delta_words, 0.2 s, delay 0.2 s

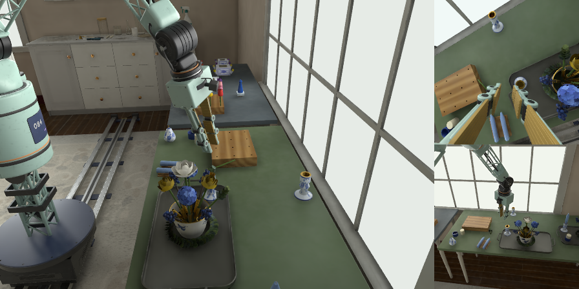R -38 491 920, 22 97 11, -49 21 -85, 32. Base. Camera 689, -1 48 88, 100 3 0

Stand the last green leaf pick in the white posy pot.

R right 3 down 23 away 23 tipaway 4 ccw 9 tipright 11 close 7 B500500500
